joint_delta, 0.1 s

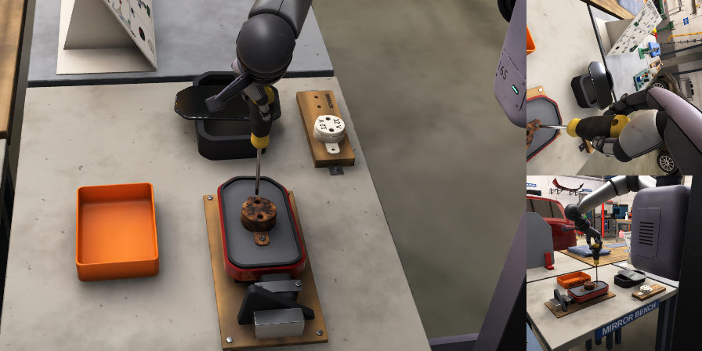R joints 124 8 47 89 115 97 -49, 457 -72 238, -30 -6 -95, 22 -98 -1, 26, tips 13 18 104, 20 56 105, 5 57 105, -8 36 46. Torso joints 809. Base. Camera 665 871 969, -17 -73 -67, -98 18 6

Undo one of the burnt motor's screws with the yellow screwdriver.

R450509479362686575728485t503527491i499486495m499487495r500500500
